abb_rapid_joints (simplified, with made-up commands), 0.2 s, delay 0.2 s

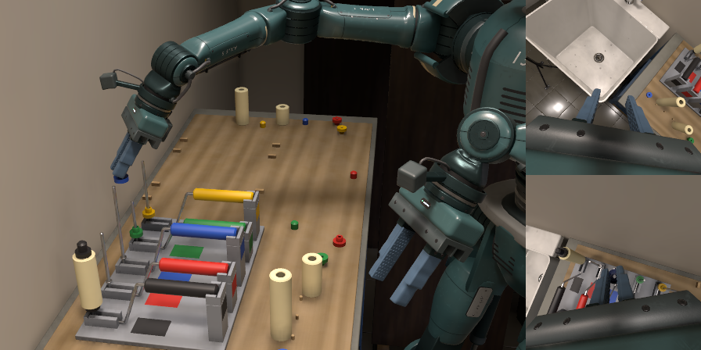R joints 98 26 -103 55 -97 58 34, 723 -222 235, 54 0 -84, 0 -100 0, 13. L joints 129 69 -121 122 -102 67 55, 479 298 283, 54 0 -84, 0 -100 -1, 44. Torso joints 477. Base. Camera 852 896 807, -29 -83 -48, -94 34 -2
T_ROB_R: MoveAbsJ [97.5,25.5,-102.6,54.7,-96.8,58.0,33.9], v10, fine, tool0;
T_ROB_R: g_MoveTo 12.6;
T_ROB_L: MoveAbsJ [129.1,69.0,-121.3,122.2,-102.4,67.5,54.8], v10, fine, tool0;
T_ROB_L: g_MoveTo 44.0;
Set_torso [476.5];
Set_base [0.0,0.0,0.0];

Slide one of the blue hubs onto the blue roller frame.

T_ROB_R: MoveAbsJ [96.6,23.3,-102.0,50.1,-95.8,57.7,31.3], v100, fine, tool0;
T_ROB_R: g_MoveTo 0.0;
